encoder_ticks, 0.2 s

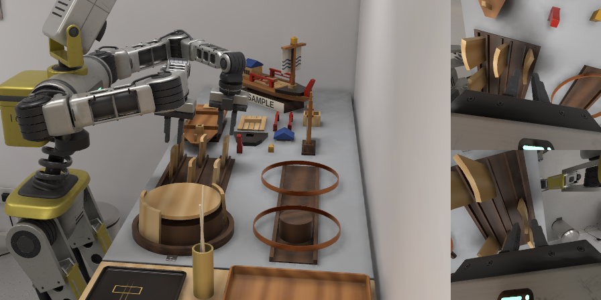R joints 99 -15 -93 86 -75 85 9, 275 162 123, -10 0 -100, -99 -2 10, 25. L joints 96 57 -94 105 98 -94 139, 414 259 121, -10 0 -99, 99 2 -10, 25. Torso joints 433. Base. Camera 705 -1605 811, -14 92 -37, 99 15 -1
3174,1873,993,3022,1190,3011,2146,25,3146,2695,978,3243,3165,974,3632,25,433,0,0,2048

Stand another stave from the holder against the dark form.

3171,1872,989,3022,1187,3008,2146,25,3143,2696,977,3249,3157,980,3636,25,433,0,0,2048
